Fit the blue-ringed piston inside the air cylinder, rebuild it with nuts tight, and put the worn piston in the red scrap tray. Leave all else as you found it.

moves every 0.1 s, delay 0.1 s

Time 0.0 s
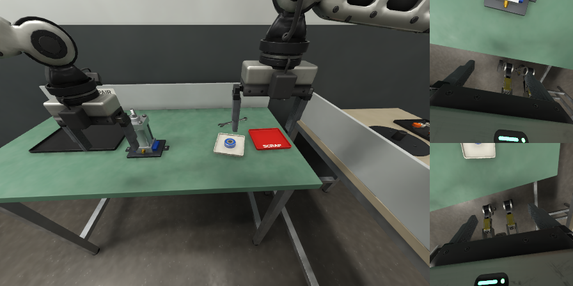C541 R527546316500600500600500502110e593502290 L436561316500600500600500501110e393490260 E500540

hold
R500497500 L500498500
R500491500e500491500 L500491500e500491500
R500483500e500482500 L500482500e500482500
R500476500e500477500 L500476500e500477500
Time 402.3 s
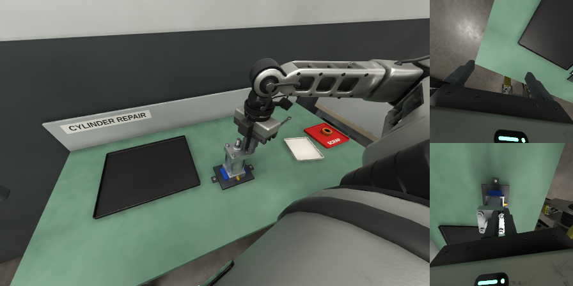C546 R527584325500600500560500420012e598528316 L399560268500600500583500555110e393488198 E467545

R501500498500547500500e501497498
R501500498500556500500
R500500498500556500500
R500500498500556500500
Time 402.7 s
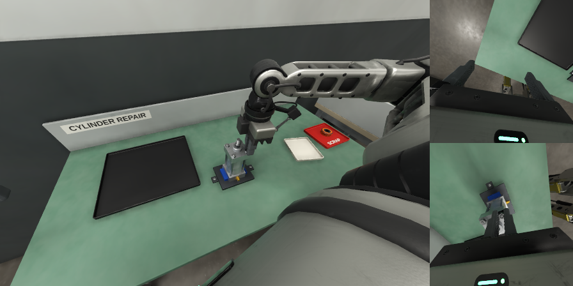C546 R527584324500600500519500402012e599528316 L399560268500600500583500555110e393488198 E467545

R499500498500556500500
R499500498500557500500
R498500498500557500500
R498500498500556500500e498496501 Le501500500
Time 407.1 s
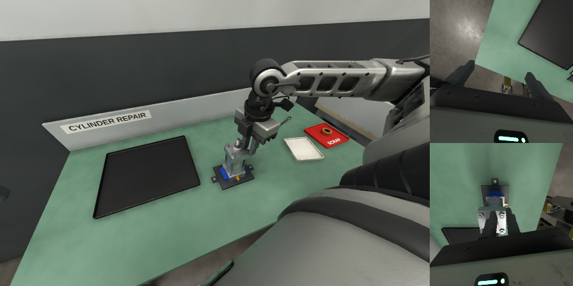C546 R527584325500600500558500419020e598527316 L399560268500600500583500555110e393488198 E467545

R501500498500544500500
R501500498500554500500
R500500498500556500500
R500500498500557500500
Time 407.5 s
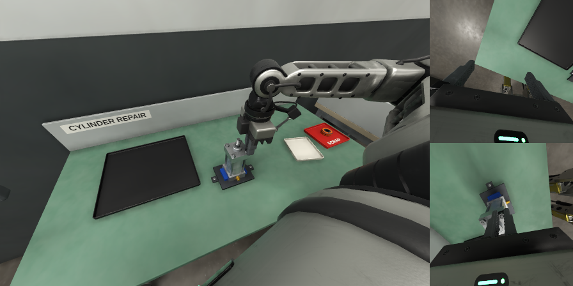C546 R527584324500600500510500400012e599528316 L399560268500600500583500555110e393488198 E467545

R499500498500557500500
R499500498500557500500e499497501 Le501500500
R498500498500556500500
R498500498500556500500
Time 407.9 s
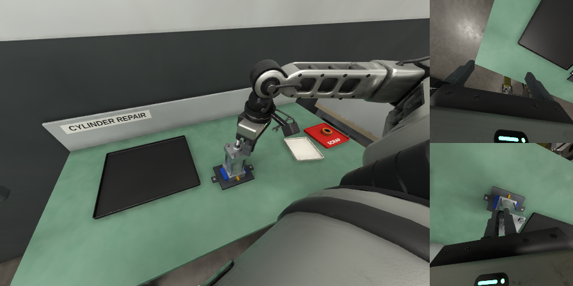C546 R527584323500600500432500427012e598528316 L399560268500600500583500555110e393488198 E467545

R498500499500553500510
R498500499500533500508
R499500500500512500500
R500500500
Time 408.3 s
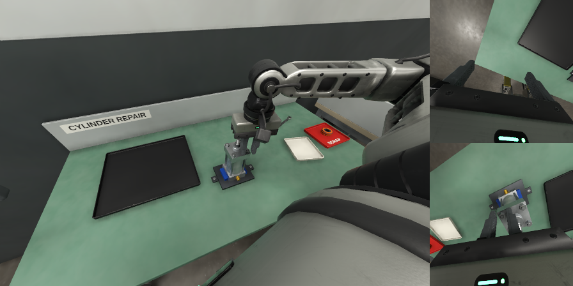C546 R526584323500600500401500487020e598527316 L399559268500600500583500555110e393487198 E467545

hold
hold
R501500501500477500500
R502500501500454500500
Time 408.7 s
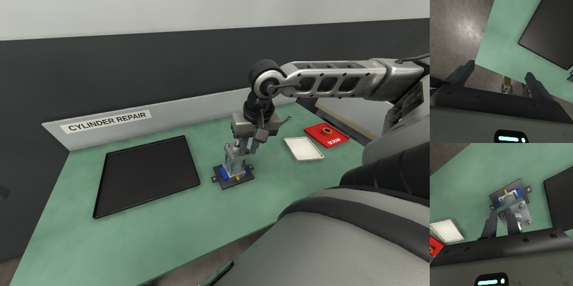C546 R526584323500600500401500485020e598527316 L399559268500600500583500555110e393487198 E467545

R503500501500444500500
R502500501500444500500e500498498
R502500502500444500500
R501500503500443500500
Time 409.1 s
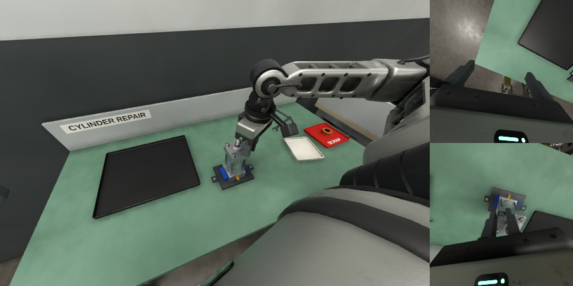C546 R527583323500600500443500418020e598527316 L399559268500600500583500555110e393487198 E467545

R501500502500443500500
R500500502500443500500
R499500502501444500500
R499500502500448500500
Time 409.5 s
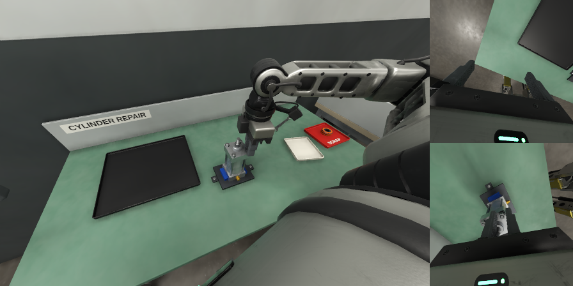C546 R527583324500600500523500403020e599528315 L399559268500600500583500555110e393487198 E467545

R500500501500467500500
R500500501500491500480
R500500499500521500500e499496499
R501500498500544500500
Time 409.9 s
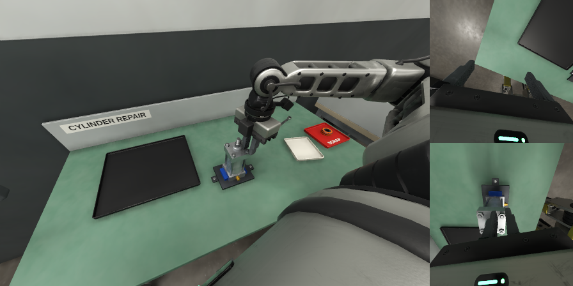C546 R527583325500600500554500416013e598528316 L399559268500600500583500555110e393487198 E467545

R500500498500554500500
R500500498500556500500
R499500498500557500500
R499500498500557500500
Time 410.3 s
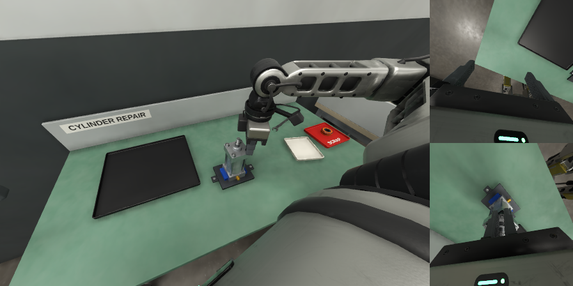C546 R527583324500600500478500402012e598527315 L399559268500600500583500555110e393487198 E467545

R499500498500557500500
R498500498500556500500
R498500499500556500500e498497501
R498500499500553500500
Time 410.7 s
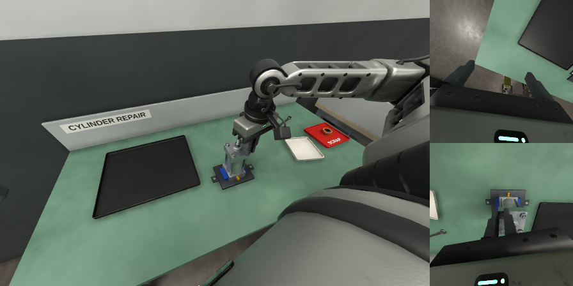C546 R526583323500600500418500442012e598528316 L399559268500600500583500555110e394487198 E467545

R499500500500534500500
R500500500500509500510
R501500500500479500508
R502500501500455500500
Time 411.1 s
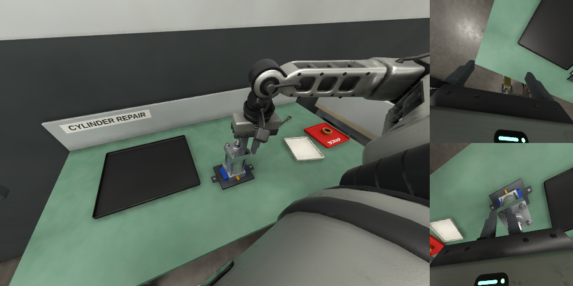C546 R526583323500600500401500487022e598527316 L399559268500600500583500555110e394487198 E467545

R502500501500445500500
R502500502500444500500
R502500502500444500500e501499498
R501500502500444500500
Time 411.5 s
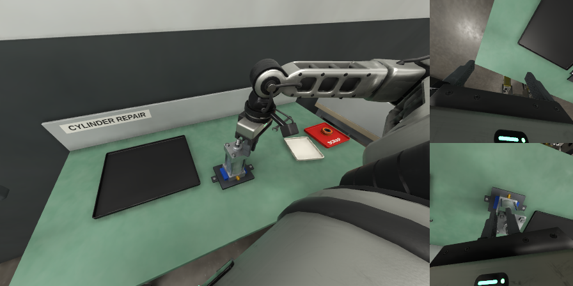C546 R527583323500600500443500418020e598528316 L399559268500600500583500555110e394487198 E467545

R500500502500443500500
R500500502500443500500
R500500503500443500500
R499500502500447500500
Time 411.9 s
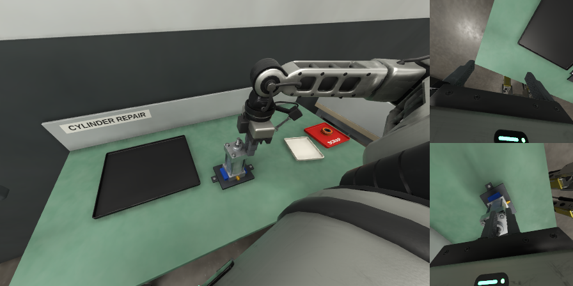C546 R527583324500600500523500403020e599528315 L399559268500600500583500555110e394487198 E467545

R499500501500467500500e500497500
R500500500500492500480
R500500499500521500500
R501500498500544500500
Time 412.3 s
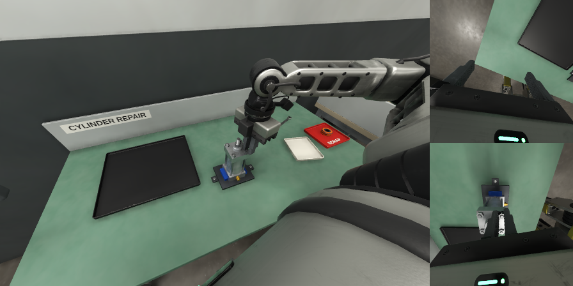C546 R527584325500600500558500418013e598527316 L399559268500600500583500555110e393487198 E467545

R501500498500555500500
R500500498500557500500
R500500498500557500500
R499500498500556500500
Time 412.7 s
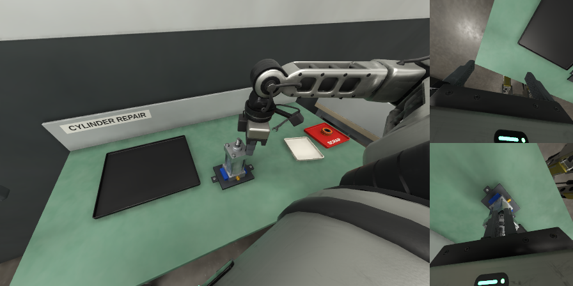C546 R527584324500600500478500402012e599528316 L399559268500600500583500555110e393488198 E467545

R499500498500556500500e498497500
R498501498500557500500
R498501499500557500500
R498501499500552500500
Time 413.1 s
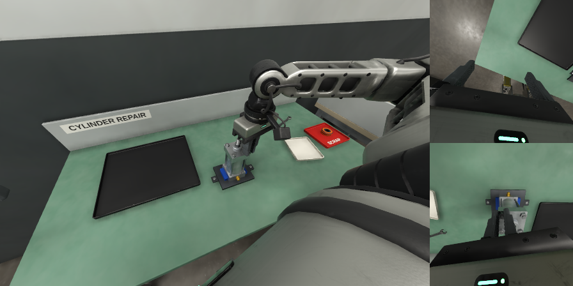C546 R526584323500600500413500451012e598527316 L399559268500600500583500555110e393487198 E467545

R499500500500533500500
R500500500500509500510
R501500500500479500508
R502500501500456500500
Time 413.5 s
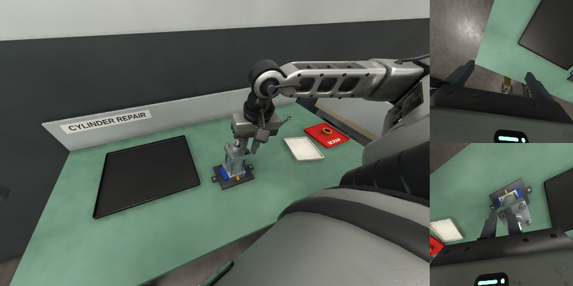C546 R526584323500600500401500483022e598527316 L399559268500600500583500555110e393487198 E467545

R502500501500445500500
R502500502500444500500e501498498
R501500502500444500500 Le499503499
R501500502500443500500
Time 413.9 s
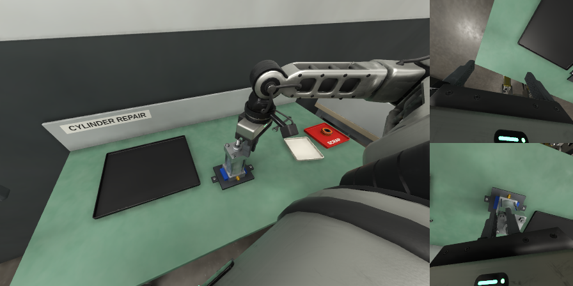C546 R527584323500600500443500418020e598528316 L399560268500600500583500555110e393488198 E467545

R501500502500443500500
R500500503500444500500e499498500
R500500502500444500500
R499500502500447500480
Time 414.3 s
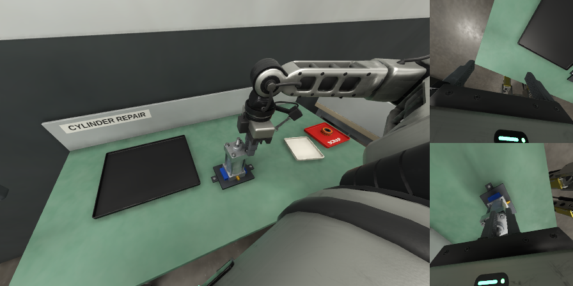C546 R527583324500600500523500403020e598528315 L399559268500600500583500555110e393488198 E467545

R499501501500466500500
hold
R500500500
hold
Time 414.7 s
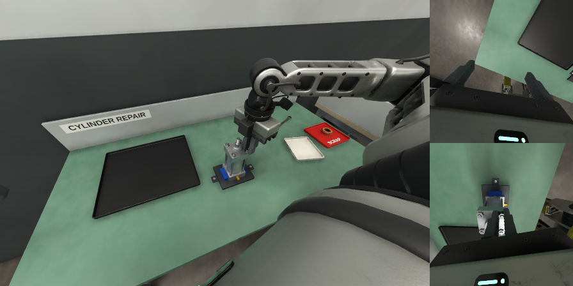C546 R527583325500600500559500419012e598527316 L399559268500600500583500555110e393488198 E467545

hold
R500500499500523500500
R501500498500546500500
R500500498500556500500e500498499
R500500498500556500500
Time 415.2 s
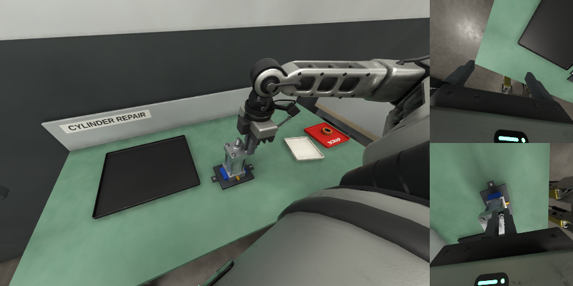C546 R527583324500600500520500402012e598528316 L399559268500600500583500555110e393488198 E467545

R499500498500556500500
R499500498500557500500
R499500498500557500500
R498500498500556500500e498498501
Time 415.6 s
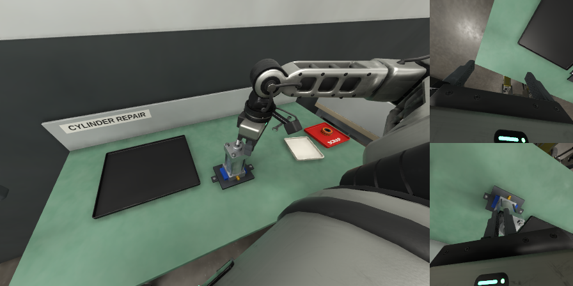C546 R527583323500600500440500420012e598527316 L399559268500600500583500555110e393488198 E467545

R498500499500556500500
R498500499500553500500
R499500500500534500500
R500500500500509500510
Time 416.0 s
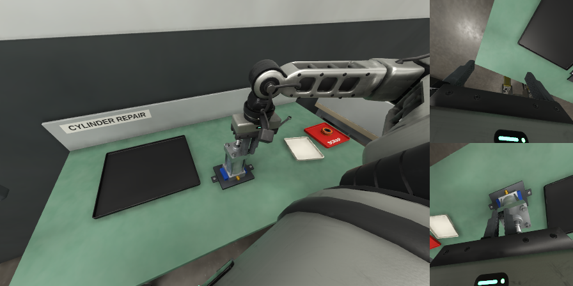C546 R526584323500600500401500485012e598527316 L399559268500600500583500555110e393488198 E467545

R501500500500479500508
R502500501500455500500
R502500501500445500500e501499498
R502500502500444500500
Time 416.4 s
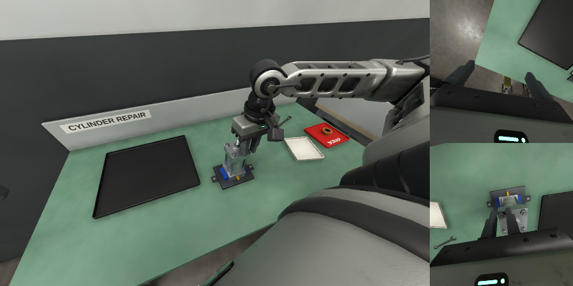C546 R526584323500600500415500448020e598528316 L399559268500600500583500555110e393488198 E467545

R501500502500444500500
R501500502500443500500
R501500502500443500500
R500500503500444500500
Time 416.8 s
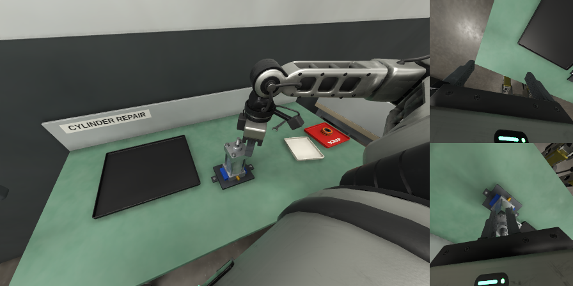C546 R527583324500600500482500402020e598527316 L399559268500600500583500555110e393488198 E467545

R500500502500444500500e500496499
R499500502500447500500
R499500501500466500500
R500501500500491500480
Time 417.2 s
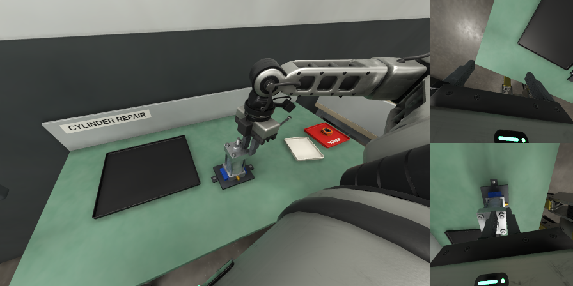C546 R527584325500600500556500417020e598527316 L399559268500600500583500555110e393488198 E467545

R501500500500522500500
R501500498500545500500
R501500498500555500500
R500500498500556500500
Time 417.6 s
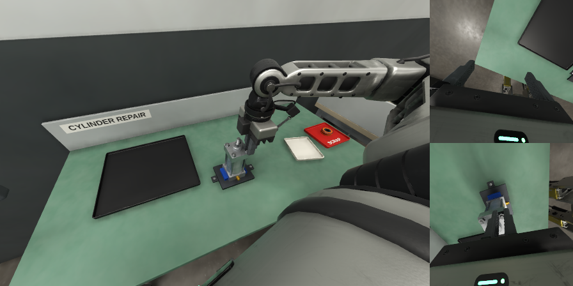C546 R527584324500600500519500402012e598527316 L399559268500600500583500555110e393488198 E467545

R500500498500556500500
R499500498500556500500
R499500498500557500500
R498500498500557500500e497496501
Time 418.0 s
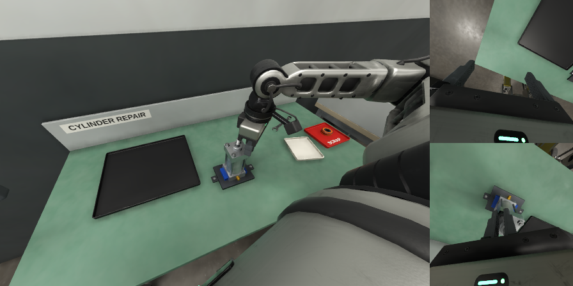C546 R527584323500600500440500420012e599528316 L399559268500600500583500555110e393488198 E467545

R498500499500556500500
R498499499500552500500
R499499500500534500500
R500499500500509500510
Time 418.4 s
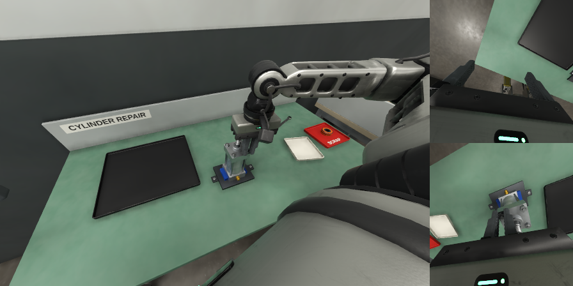C546 R526584323500600500401500484012e598527316 L399559268500600500583500555110e393488198 E467545

R501499500500479500508
R502500500500456500500
R502501501500445500500
R502500502500443500500
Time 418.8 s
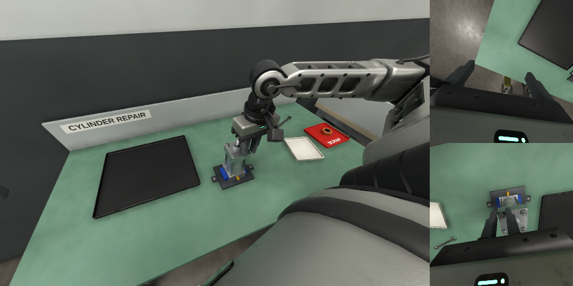C546 R526584323500600500414500448020e598527316 L399559268500600500583500555110e393488198 E467545

R502500502500444500500
R501500502500444500500e501497498
R500500502500443500500
R500499503500443500500
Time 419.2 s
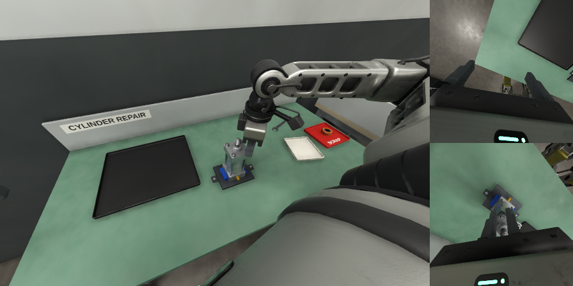C546 R527584324500600500471500404020e599527315 L399559268500600500583500555110e393488198 E467545

R500500502500444500500
R499500502500448500480
R499500501500467500500
R500500501500487500500
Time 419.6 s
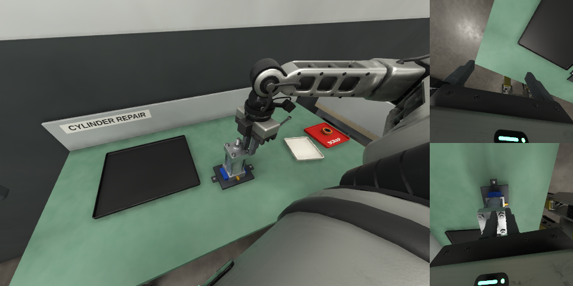C546 R527584325500600500555500417013e598527316 L399559268500600500583500555110e393488198 E467545

R500500500
hold
hold
R500500500500511500500
R501500499500522500500
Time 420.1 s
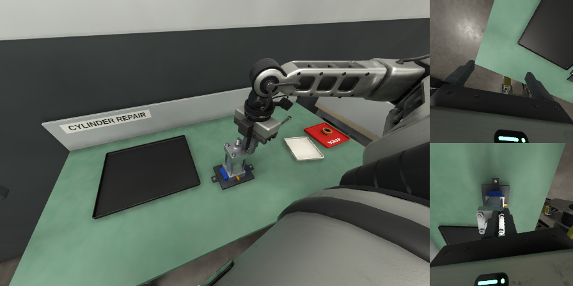C546 R527584325500600500559500420012e598527316 L399559268500600500583500555110e393488198 E467545

R501500499500526500500
R500500499500526500500
R500500499500526500500
R500500499500526500500
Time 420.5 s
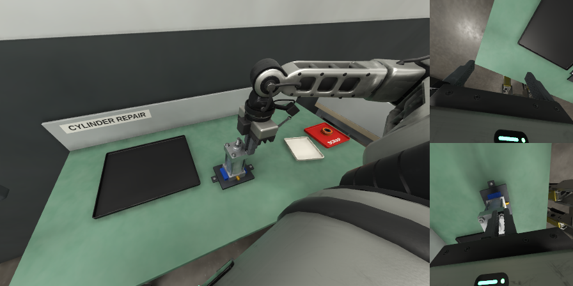C546 R527584324500600500529500404012e599528316 L399559268500600500583500555110e393488198 E467545

R500500499500527500500
R500500499500526500500e500497499
R500500499500517500500
R500500500
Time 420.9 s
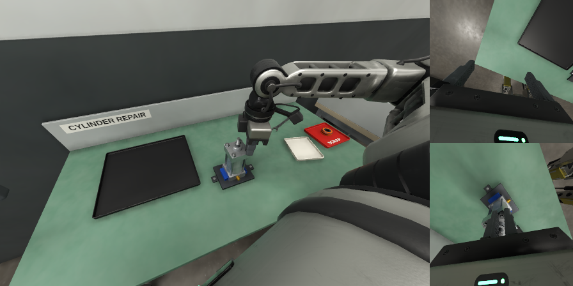C546 R527584324500600500492500400014e599527315 L399559268500600500583500555110e393488198 E467545

hold
hold
R500500500500501500510
R500500500500500500507
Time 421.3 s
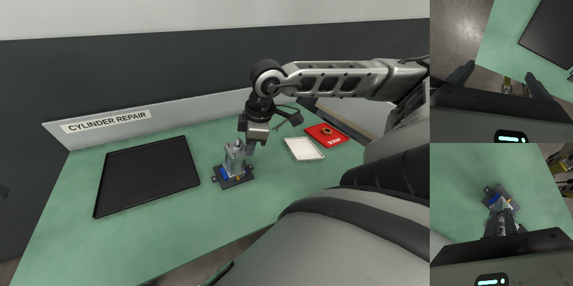C546 R527584324500600500487500401014e599527315 L399559268500600500583500555110e393488198 E467545

R500500500500500500500
hold
hold
hold
R501486500
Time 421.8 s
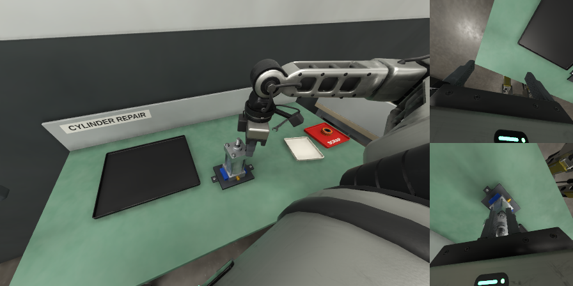C546 R527584324500600500487500401021e599527315 L399559268500600500583500555110e393488198 E467545

R503473501500499500500
R511472503500495500500
R522478507500490500540
R537486512500485500540
